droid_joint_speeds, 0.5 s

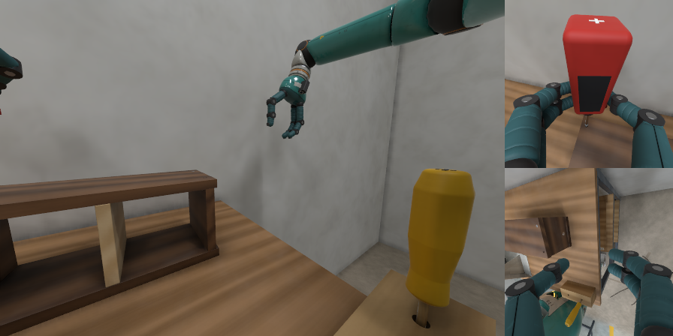R joints 130 91 -102 74 -47 89 -80, 529 -390 262, 2 42 -91, -2 -91 -42, 54, tips 0 -36 145, 12 35 147, -12 35 147. L joints 143 61 -105 128 -131 86 25, 571 134 296, 88 18 -43, 20 -98 1, 35, tips 0 27 145, 12 -25 145, -12 -25 145. Torso joints 406. Base. Camera 174 -53 215, 82 -56 -14, -57 -83 0

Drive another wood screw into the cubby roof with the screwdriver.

[0.00, 0.00, 0.00, 0.00, 0.00, 0.00, 0.00, 0.57, 0.000, 0.000, 0.000, 0.000, 0.000, 0.000, 0.000, 0.000, 0.000, -0.01, 0.00, 0.00, 0.00, -0.01, 0.00, 0.01, 0.84, 0.000, 0.000, 0.000, 0.000, 0.000, 0.000, 0.000, 0.000, 0.000, 0.000, 0.000, 0.000, 0.000]
